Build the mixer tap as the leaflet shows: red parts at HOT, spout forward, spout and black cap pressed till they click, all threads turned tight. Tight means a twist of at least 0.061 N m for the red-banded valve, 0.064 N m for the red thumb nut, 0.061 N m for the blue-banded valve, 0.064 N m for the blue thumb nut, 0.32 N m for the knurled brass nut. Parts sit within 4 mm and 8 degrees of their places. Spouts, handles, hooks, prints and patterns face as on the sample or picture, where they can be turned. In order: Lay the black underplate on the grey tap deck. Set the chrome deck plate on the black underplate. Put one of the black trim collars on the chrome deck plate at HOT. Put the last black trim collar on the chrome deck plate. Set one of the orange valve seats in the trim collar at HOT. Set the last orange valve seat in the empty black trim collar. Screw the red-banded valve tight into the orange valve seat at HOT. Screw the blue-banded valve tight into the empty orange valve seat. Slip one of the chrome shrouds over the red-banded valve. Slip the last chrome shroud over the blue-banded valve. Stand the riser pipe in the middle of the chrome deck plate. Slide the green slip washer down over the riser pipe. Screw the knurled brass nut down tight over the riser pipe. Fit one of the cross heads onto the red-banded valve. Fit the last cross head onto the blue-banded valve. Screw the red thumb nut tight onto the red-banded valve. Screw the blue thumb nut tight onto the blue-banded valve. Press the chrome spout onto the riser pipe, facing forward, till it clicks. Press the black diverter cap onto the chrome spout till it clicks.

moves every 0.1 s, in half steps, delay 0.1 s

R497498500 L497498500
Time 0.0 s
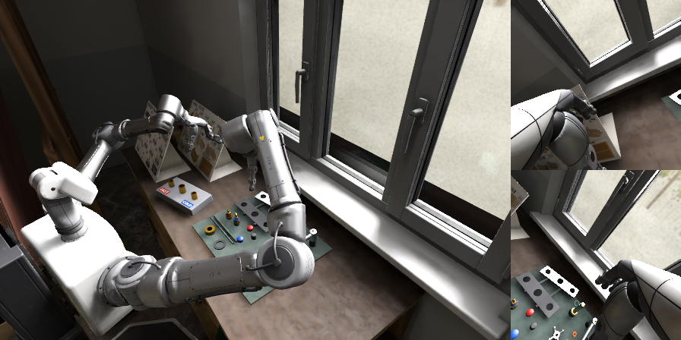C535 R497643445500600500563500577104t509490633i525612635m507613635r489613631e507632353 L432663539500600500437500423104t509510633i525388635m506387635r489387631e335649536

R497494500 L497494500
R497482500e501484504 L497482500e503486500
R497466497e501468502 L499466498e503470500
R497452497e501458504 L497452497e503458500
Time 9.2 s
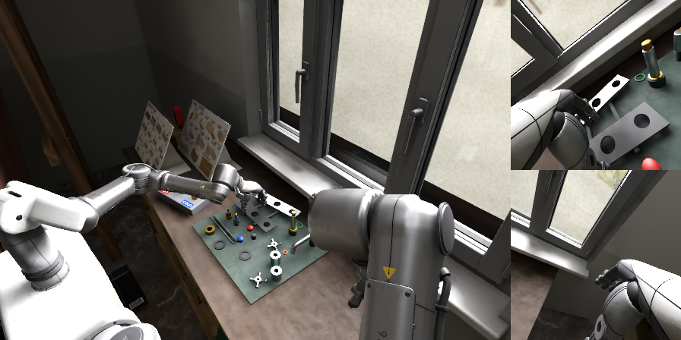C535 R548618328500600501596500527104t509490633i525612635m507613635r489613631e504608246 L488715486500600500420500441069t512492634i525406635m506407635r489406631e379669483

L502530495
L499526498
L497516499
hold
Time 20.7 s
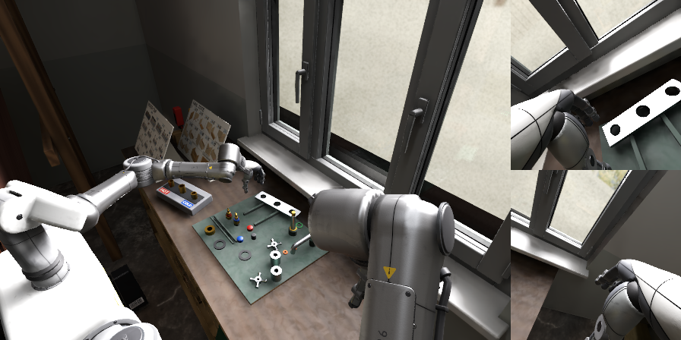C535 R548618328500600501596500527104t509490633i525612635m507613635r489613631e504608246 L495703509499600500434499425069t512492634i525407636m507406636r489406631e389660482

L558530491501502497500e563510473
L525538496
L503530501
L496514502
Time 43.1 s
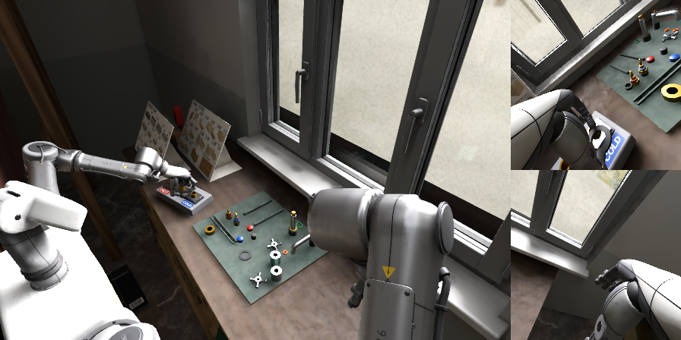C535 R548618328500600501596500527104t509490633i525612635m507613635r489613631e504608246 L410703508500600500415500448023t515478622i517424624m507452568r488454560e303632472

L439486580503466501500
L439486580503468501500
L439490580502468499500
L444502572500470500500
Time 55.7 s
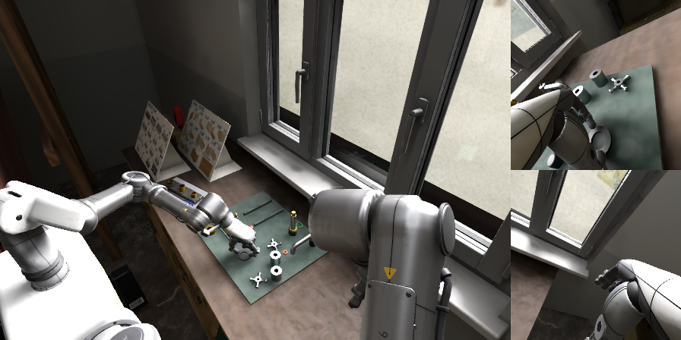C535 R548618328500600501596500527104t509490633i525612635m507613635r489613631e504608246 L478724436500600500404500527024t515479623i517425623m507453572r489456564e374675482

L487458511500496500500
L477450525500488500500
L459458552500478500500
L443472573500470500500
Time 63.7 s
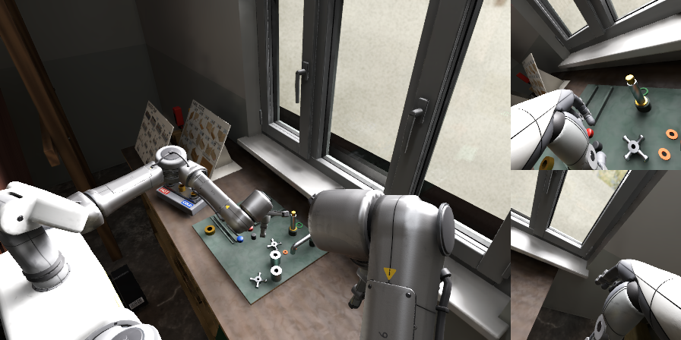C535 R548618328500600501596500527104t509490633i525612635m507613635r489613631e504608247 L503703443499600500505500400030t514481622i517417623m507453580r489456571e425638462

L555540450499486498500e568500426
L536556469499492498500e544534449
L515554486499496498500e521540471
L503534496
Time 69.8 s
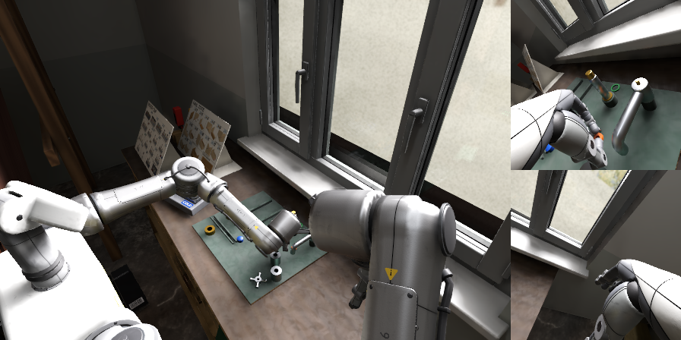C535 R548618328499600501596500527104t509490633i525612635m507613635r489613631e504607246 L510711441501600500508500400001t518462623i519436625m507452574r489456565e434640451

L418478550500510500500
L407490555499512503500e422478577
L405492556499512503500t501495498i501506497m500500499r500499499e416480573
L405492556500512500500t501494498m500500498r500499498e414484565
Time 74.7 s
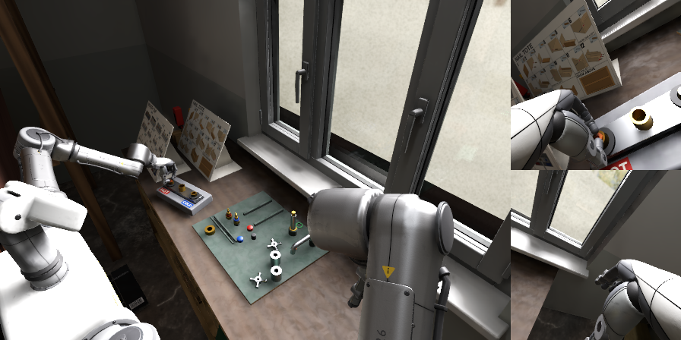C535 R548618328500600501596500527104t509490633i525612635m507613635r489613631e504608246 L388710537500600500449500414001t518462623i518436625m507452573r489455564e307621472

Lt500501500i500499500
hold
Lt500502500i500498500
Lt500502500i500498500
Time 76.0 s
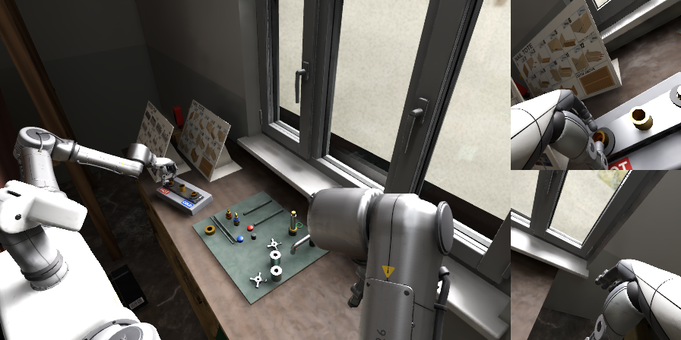C535 R548618328500600501596500527104t509490633i525612635m507613635r489613631e504608246 L388710537500600500449500414008t517467623i518431624m507453578r489456570e307621472

L496476500i500501500
L491462504r500500501
L484452508
L482454509
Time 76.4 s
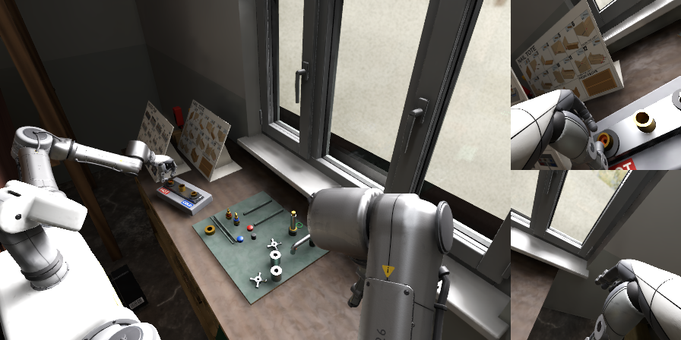C535 R548618328500600501596500527104t509490633i525612635m507613635r489613631e504608246 L387704538500600500449500414008t517467623i518432624m507453580r489457571e305618469

L486462507
L491476504
hold
L497496499
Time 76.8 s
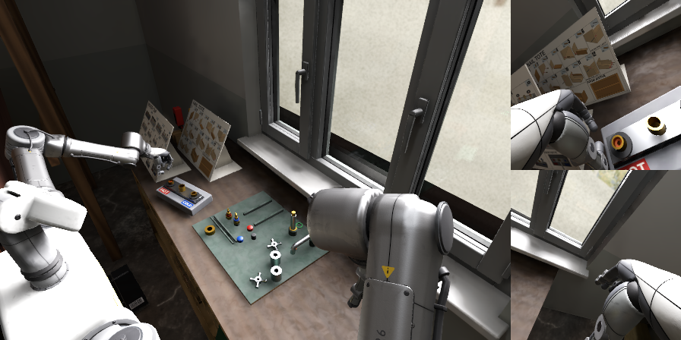C535 R547618328500600501596500527104t509490633i525612635m507613635r489613631e504608247 L385697539501600500449500414008t517467623i518432624m507453580r489456572e303617468

hold
hold
hold
L519500484
L540500469499502498500
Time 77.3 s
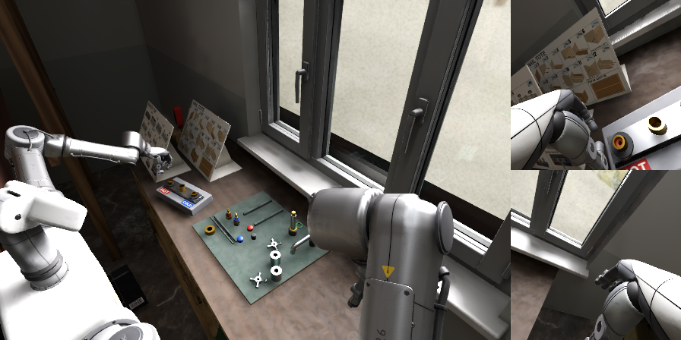C535 R547617328500600501596500527104t509490633i525612635m507613635r489613631e504608247 L386697538500600500449500414008t517467623i518432624m507453580r489456572e303617468

L563500455496504497500
L578500445496504497500
L586502439498504496500
L586502439497504495500e543504528
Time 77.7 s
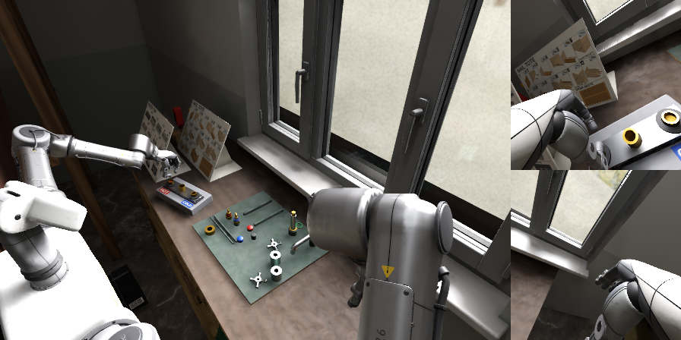C535 R548618328500600501596500527104t509490633i525612635m507613635r489613631e504608247 L402698527502600499446500416008t517467623i518432624m507453580r489456572e309619472

L585502437497504495500e547502528
L585500437497504495500
L586500439496504496500
L586502439496506496500
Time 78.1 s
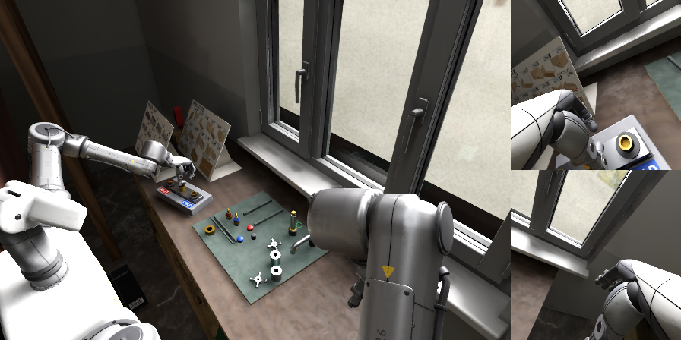C535 R548618328500600501596500527104t509490633i525612635m507613635r489613631e504608246 L419698515506600497444500417008t517467623i518432624m507453580r489456572e320620478

L586502439497504495500
L586502439497504495500e567512527
L584500440497504495500e574506523
L584500440497504495500
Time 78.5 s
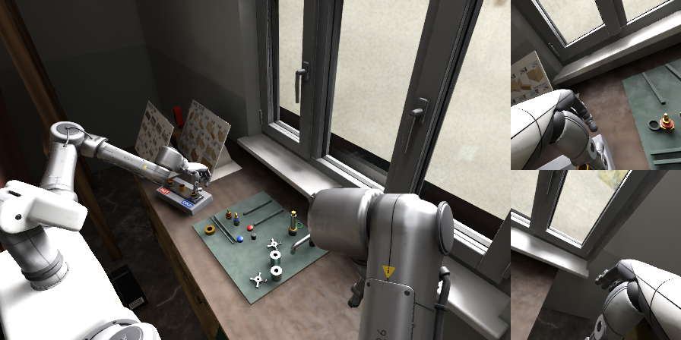C535 R548618328500600500596500527104t509490633i525612635m507613635r489613631e504608246 L438699502509599494441500419008t517467623i518432624m507453580r489456572e335622484

L586500439497504495500
L584502440496504496500
L583502438496506496500
L585502437497506495500e590516506
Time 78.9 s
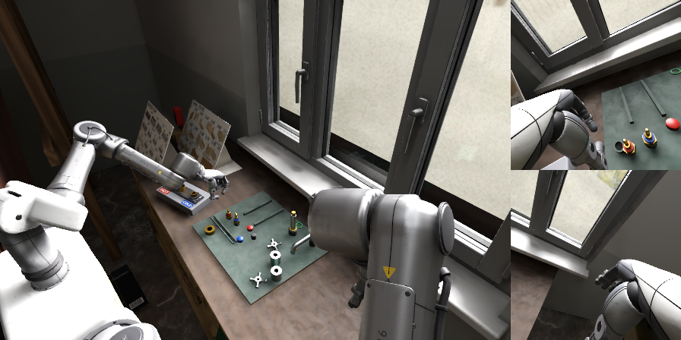C535 R548618328500600501596500527104t509490633i525612635m507613635r489613631e504608246 L458700489511599491439500421008t517467623i518432624m507453580r489456572e352626488

L584502440497504495500e590512502
L584500440497504495500e592514496
L586500439497504495500e590516493
L584500440497504495500e590520488
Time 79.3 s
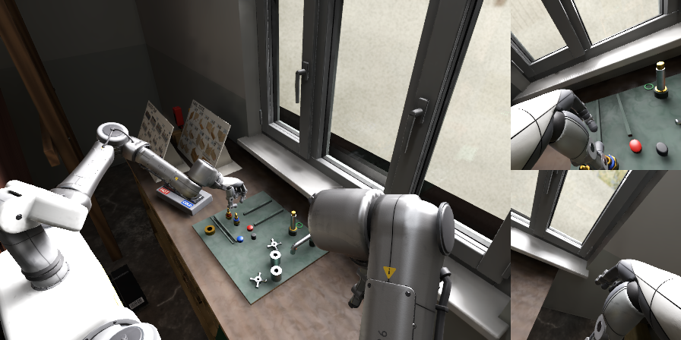C535 R548618328500600501596500527104t509490633i525612635m507613635r489613631e504608246 L477700475514598488436500423008t517467623i518432624m507453580r489456572e372629487

L582502441496504496500e588516483
L582502441496504496500e586520479
L584500440497504495500e584522476
L584500440496504493500e587514468
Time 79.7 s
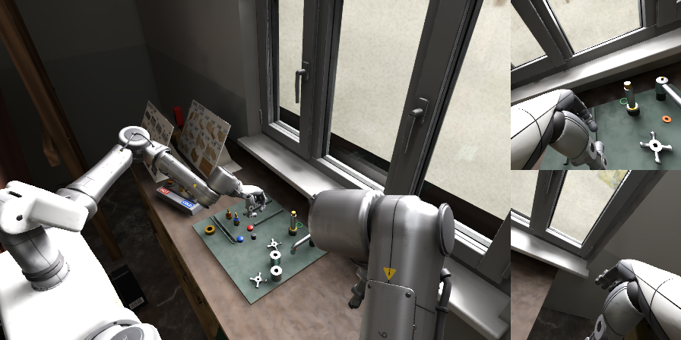C535 R548618328500600501596500527104t509490633i525612635m507613635r489613631e504607246 L496701462516597485434499425008t517467623i518432624m507453580r489456572e391632482

L582504441497504495500
L580506445497504495500
L568530453497504495500
L547558465
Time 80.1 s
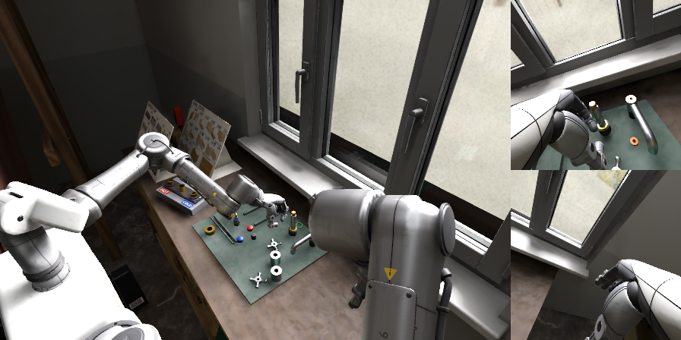C535 R548618328500600501596500527104t509490633i525612635m507613635r489613631e504608247 L515703449519597482432499427008t517467623i518432624m507453580r489456572e408637475

L524560481e532550479
L508548494e513536489
L498526501e503524496
L496508500499500498500e502512499
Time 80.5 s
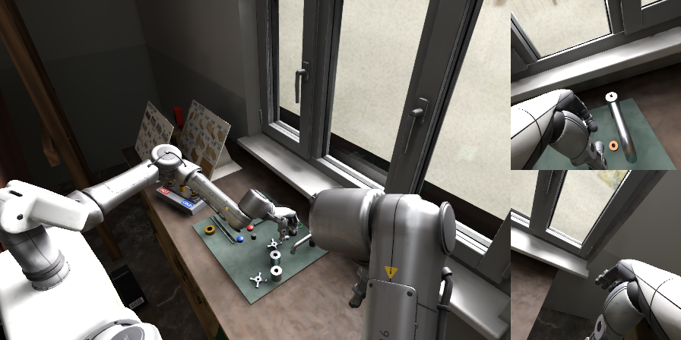C535 R548618328500600501596500527104t509490633i525612635m507613635r489613631e504608246 L520715445519596481431500428008t517467623i518432624m507453580r489456572e412645472

Re504500504 Le500502500
hold
hold
hold
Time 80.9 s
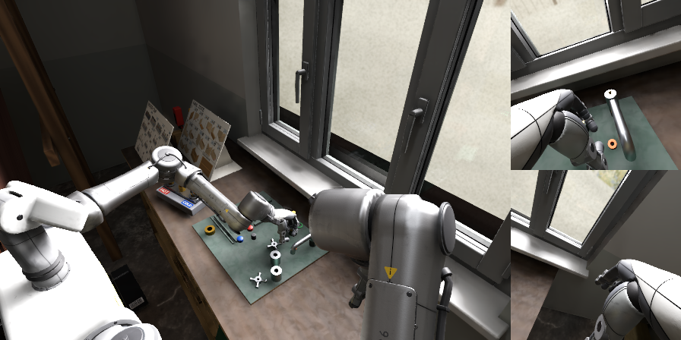C535 R548618328500600501596500527104t509490633i525612635m507613635r489613631e504608246 L520715446520596481431500428008t517467623i518432624m507453580r489456572e412645472

hold
L496498502
hold
L496496502
L496496500
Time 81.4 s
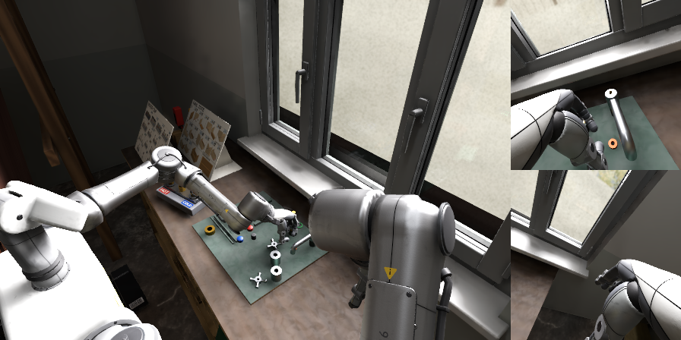C535 R548618328500600501596500527104t509490633i525612635m507613635r489613631e504608246 L520715446520596481431500427008t517467623i518432624m507453580r489456572e412645472

hold
hold
L508510489
L515524481
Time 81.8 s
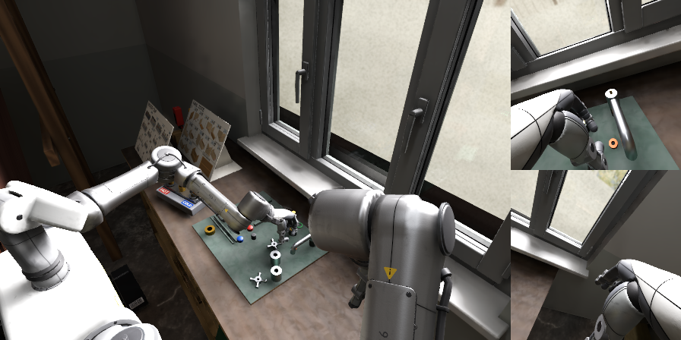C535 R548618328500600501596500527104t509490633i525612635m507613635r489613631e504608246 L521716445520596481431500428008t517467623i518432624m507453580r489456572e413646472

L514530484
L510530488
L503530496e513520489
L499526498
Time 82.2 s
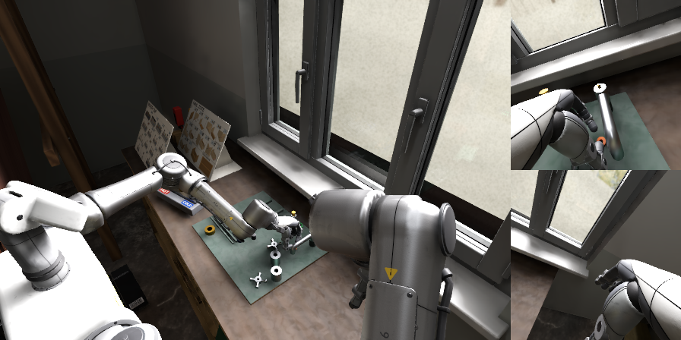C535 R548618328500600501596500527104t509490633i525612635m507613635r489613631e504608247 L523723442519596481431499428008t517467623i518432624m507453580r489456572e416651469

L497514499
hold
hold
hold
Lt501496500i501504500
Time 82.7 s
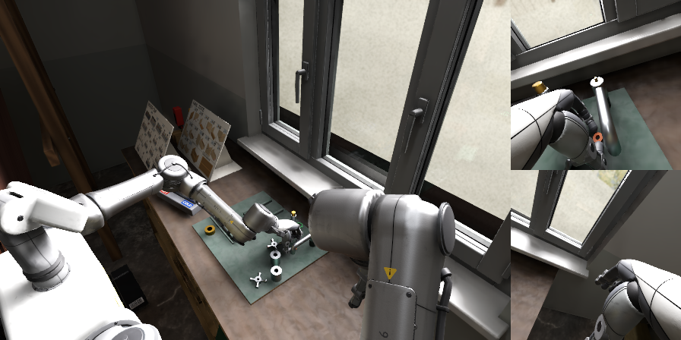C535 R548618328500600501596500527104t509490633i525612635m507613635r489613631e504608247 L523725442520596481431500428008t517467623i518432624m507453580r489456572e416653469

Lt501494500i501505500
Lt501494500i501505500
Lt501494500i500505500
Lt500497498i500503498r500500499
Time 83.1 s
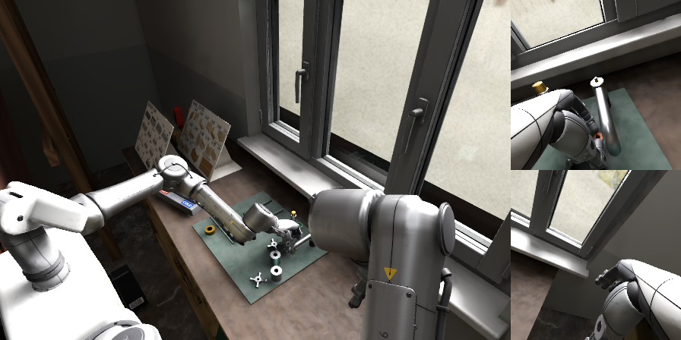C535 R548618328500600501596500527104t509490633i525612635m507613635r489613631e504608247 L523725442520596481431500428001t518462623i519436624m507453580r489456572e416652469

Lt500495497i500505497m500500497r500500497
Lt500495497i501504497
Lt501495499i501504499m500500496r500500497
Lt500496499m500500497r500500497
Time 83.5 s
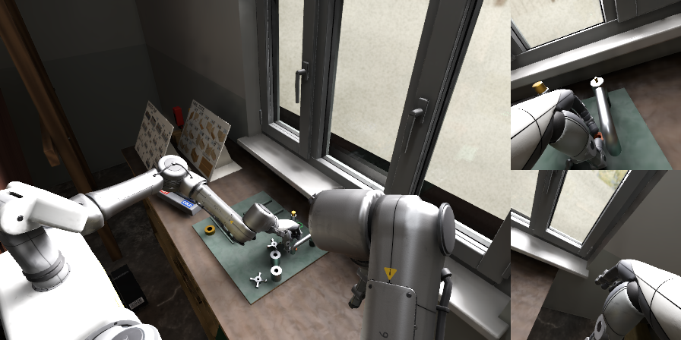C535 R548618328500600501596500527104t509490633i525612635m507613635r489613631e504608247 L523725442520596481431500428001t518462622i519436623m507453576r489456568e416653469

Lt500496499m500500497
Lt500496499m500499498r500499498
L498494501t500496499
L498482501
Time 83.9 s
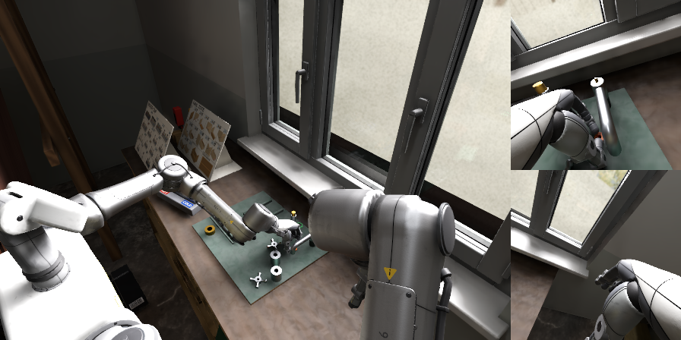C535 R548618328500600501596500527104t509490633i525612635m507613635r489613631e504608247 L523725442520596481431500428001t518462623i519437624m507453573r489456566e416652469

L498466501
L497450499
L478448504
L443460515500502500500e458470532
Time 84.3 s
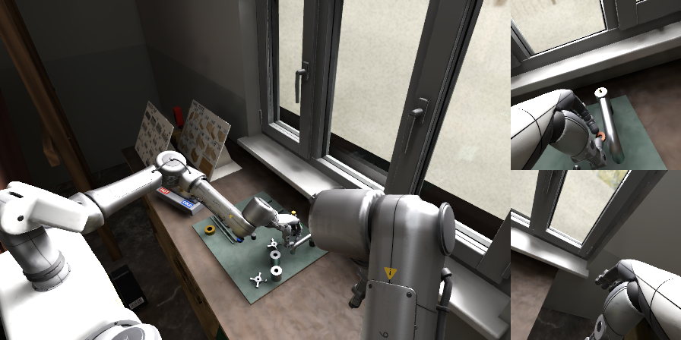C535 R548618328500600501596500527104t509490633i525612635m507613635r489613631e504608247 L522716443520596481431500427001t518461623i519437624m507452573r489455565e414647471

L416474529e433474545
L401484534e419482547
L395488532500502500500t500496498e411484545
L394488530t500495498i500504498r500500499e408480539
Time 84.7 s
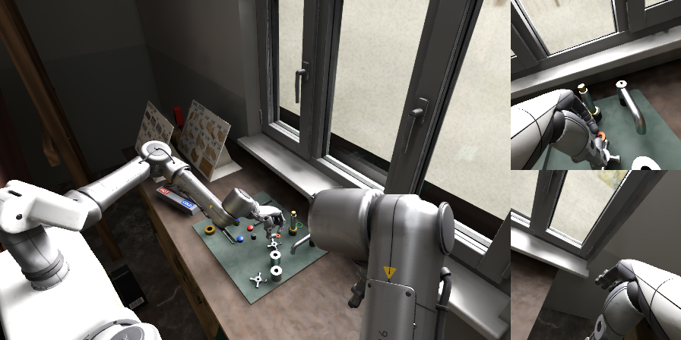C535 R548618328500600501596500527104t509490633i525612635m507613635r489613631e504607246 L499711450521596481430501428001t518461622i519437624m507452573r489455565e396642481

L397490531t500495498i500505498m500500499
L397490536t500494498i501506497m500500498r500499498
L397490540t500494498m500500497r500499498
L401490547499502503500t500494498r500499498e398478515
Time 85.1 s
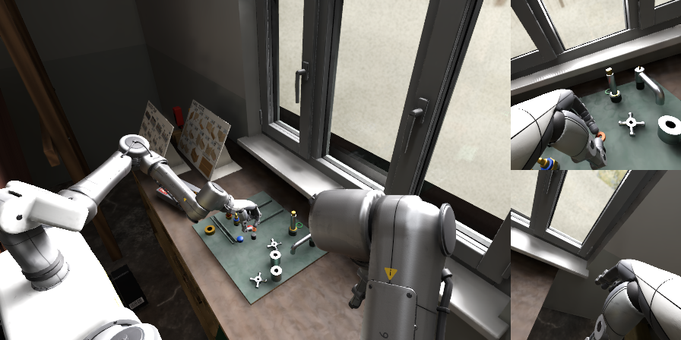C535 R548618328499600501596500527104t509490633i525612635m507613635r489613631e504608246 L480709457520596481430501428001t518461622i519437624m507452571r489455563e374639487

Re504500504 L407488555t500494498e397468509
L413488563498502501500e396472503
L419488570e398474497
L420490573t500495499e406472491
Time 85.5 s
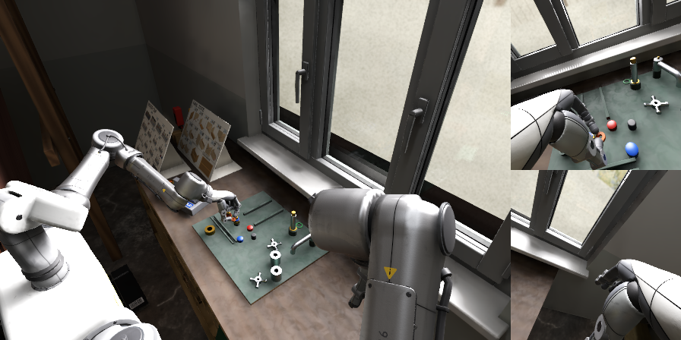C535 R548618328500600501596500527104t509490633i525612635m507613635r489613631e504608246 L459706472520596481429500429001t518461623i519437624m507452570r489454562e351633488

L424488576500502500500t500494498e412468486
L424488576501502502500t500494498
L424488576t500494498
L424486576t500494498
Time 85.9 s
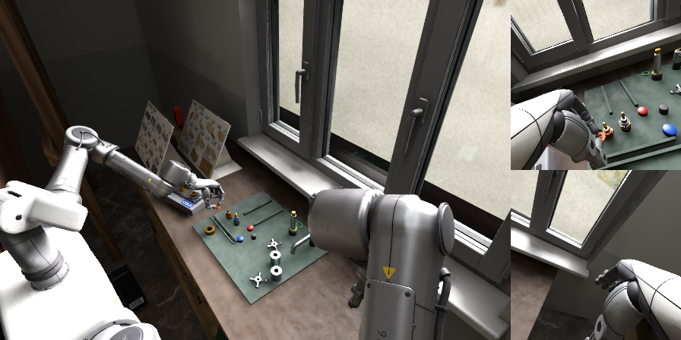C535 R548618328500600501596500527104t509490633i525612635m507613635r489613631e504608246 L445704487519596481429500430001t518461623i519437624m507452570r489454562e332627484

L424488576500502500500
L424488576
L425488573e456470475
L427488570
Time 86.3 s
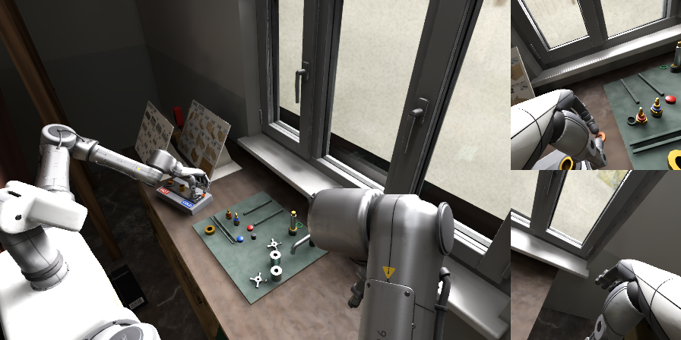C535 R548618328500600501596500527104t509490633i525612635m507613635r489613631e504608246 L429702504519596480428500431001t518462623i519437624m507452570r489454562e319621478

L442494558
L462510537
L480514519
L492508506t500495498i501505498
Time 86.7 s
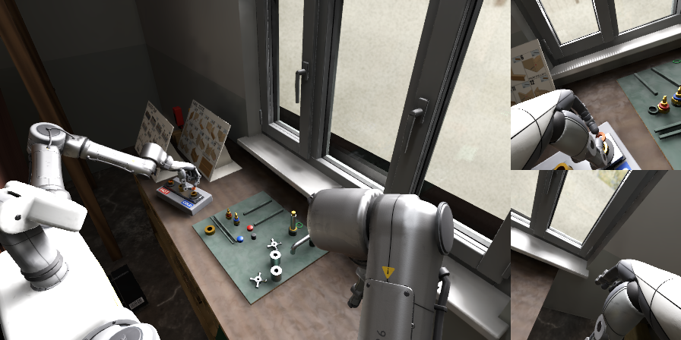C535 R548618328500600501596500527104t509490633i525612635m507613635r489613631e504608247 L420703513519596480428500431001t518462623i519437624m507452570r489454562e315619476

Lt500496499i501503499m500500501r500500501
Lt500496499m500500502r500501502
Lt500496499
Lt500496498i500504498m500500502
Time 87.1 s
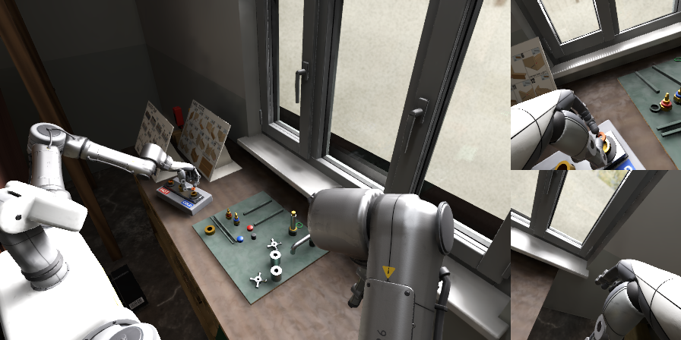C535 R548618328500600501596500527104t509490633i525612635m507613635r489613631e504608247 L419703513519596480428500431000t518461623i519437624m507452572r489455564e315620476

L499498498500502500500
L500500496
L500500496500500500500
hold
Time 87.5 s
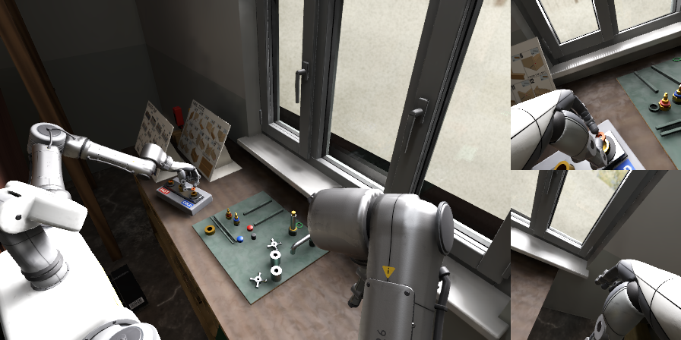C535 R548618328500600501596500527104t509490633i525612635m507613635r489613631e504608247 L420704513519596480427500431001t518461623i519437624m507452573r489455564e315620476

Lt500496499r500500501
hold
L498500501
L495510503
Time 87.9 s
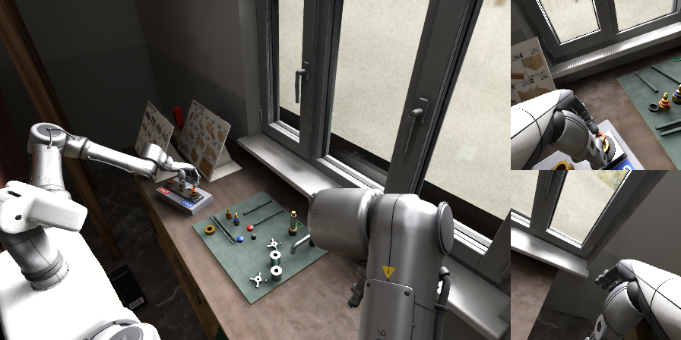C535 R548618328500600501596500527104t509490633i525612635m507613635r489613631e504608247 L420704513519596480428500431001t518461623i519437624m507452573r489455565e315620476

L493520504t500496499
L495520503t500496499
L498518501t500496498
L497514499t500496498
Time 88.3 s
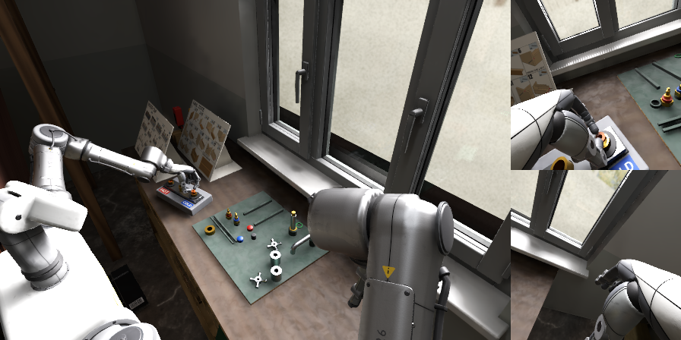C535 R548618328500600501596500527104t509490633i525612635m507613635r489613631e504608247 L419709513519596480428500431001t518461623i519437624m507452573r489455565e316622477

L499508498t500496498
L499504498t500496499
Lt499496499
Lt499496499
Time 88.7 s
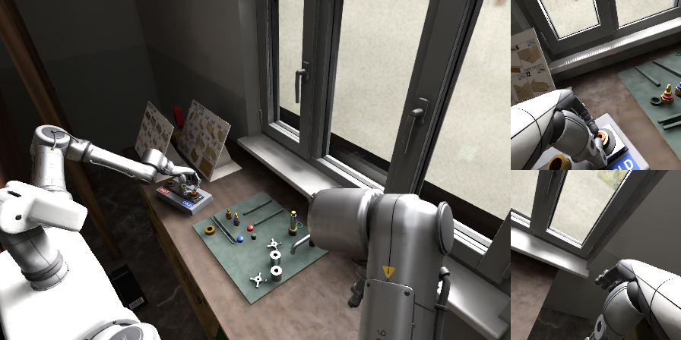C535 R548618328500600501596500527104t509490633i525612635m507613635r489613631e504608247 L419710513519596480428500431001t518461623i519437624m507452573r489455565e316622477

Lt499496499
Lt499497499i500503499
Lt500499500i500501500
Lt500501500i500499500
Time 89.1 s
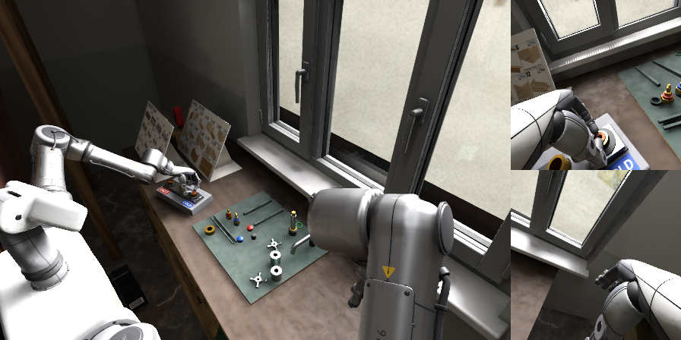C535 R548618328500600501596500527104t509490633i525612635m507613635r489613631e504608247 L419710513519596480428500431001t518461623i519437624m507452573r489455565e316622477

hold
Lt500502500i500498500
Lt499504500i499496500m500500502r500501503
Lt499505499r500501504
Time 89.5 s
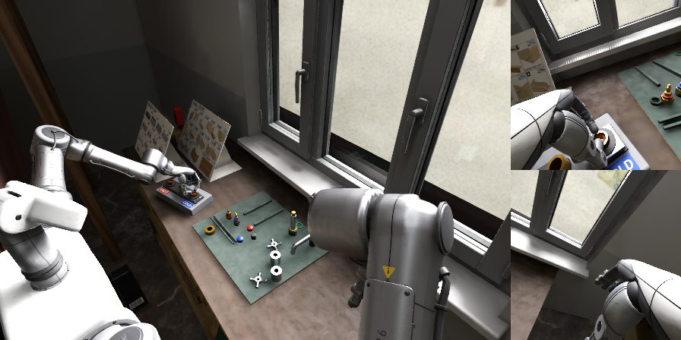C535 R548618328500600501596500527104t509490633i525612635m507613635r489613631e504608247 L419710513519596480428500431005t517464623i518433624m507453574r489456567e316622477

Lt500503499m500500502r500501504
Li500499500m499500502r500500503
Lm499500502r500500502
Lm500500502
Lm500500502
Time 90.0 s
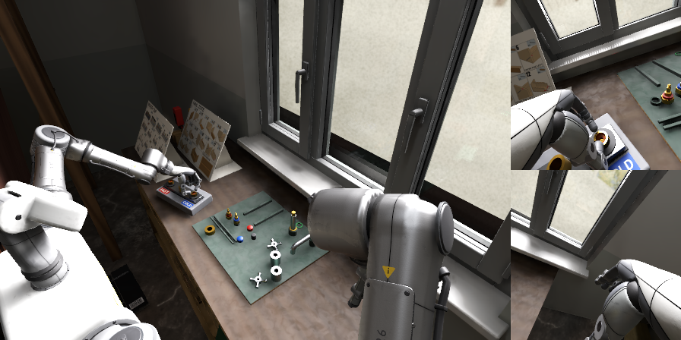C535 R548618328500600501596500527104t509490633i525612635m507613635r489613631e504608247 L419710513519596480428500431008t517466622i518432624m507453578r489456571e316622477

Lm500500502
Lm500500502
L499494498m500500502
L497482499501500502500m500500502
L494470501504500503500
L489456505508500507500
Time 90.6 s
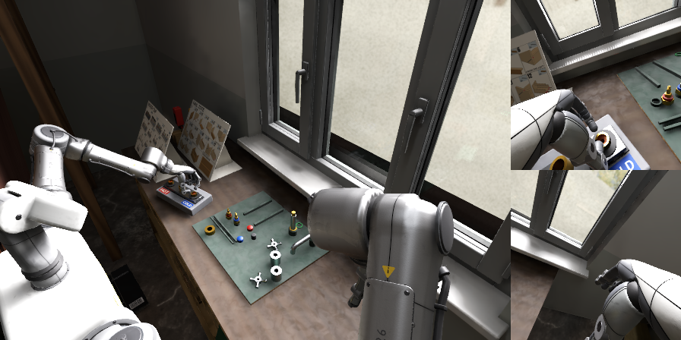C535 R548618328500600501596500527104t509490633i525612635m507613635r489613631e504608247 L418706514518597481428500431008t517466622i518431624m507453580r489456571e315621476

L487450511513500512500
L489456510513500512500
L492470506509500509500
L496484504
